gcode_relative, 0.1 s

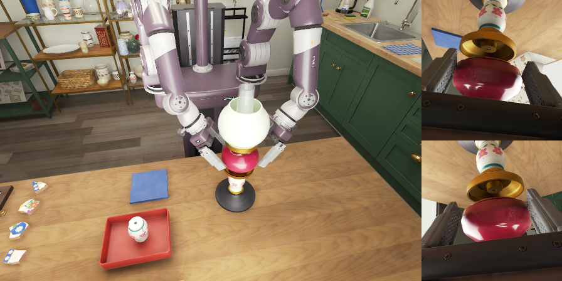R 409 -7 1010, 28 59 -76, -90 43 -1, 94. L 420 92 1011, 15 -63 -76, 98 21 2, 94. Base. Camera 901 -139 1525, -73 13 -67, 18 98 0

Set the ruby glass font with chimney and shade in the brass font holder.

T1 G91 G1 X-0.1 Y0.4 Z-5.4
T2 G91 G1 X-0.1 Y0.4 Z-5.3 A0.0 B0.0 C0.0 S93.8
